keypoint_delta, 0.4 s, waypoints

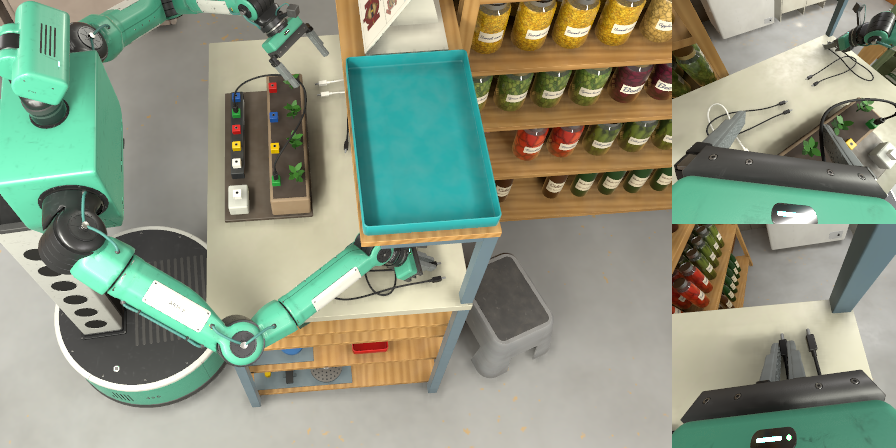R 212 1632 774, 69 71 13, 19 0 -98, 11. L -86 1417 1224, 61 68 -42, -61 6 -79, 110. Base. Camera 1649, -1 88 48, 100 1 0

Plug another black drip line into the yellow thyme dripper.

R500467500502500489498500510 L500500500499500500499499500 B500500500
